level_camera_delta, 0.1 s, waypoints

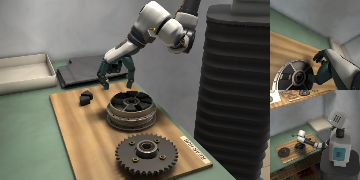R -52 353 761, 0 100 -1, -100 0 -3, 51, tips 15 14 125, 23 79 125, 7 80 126, -10 40 66, -21 39 59. Base. Camera 471, 0 44 90, 100 0 0

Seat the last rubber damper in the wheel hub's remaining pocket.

R475501523501515500499t500500500i500501501m500500499r500500500l500500501 B500500501
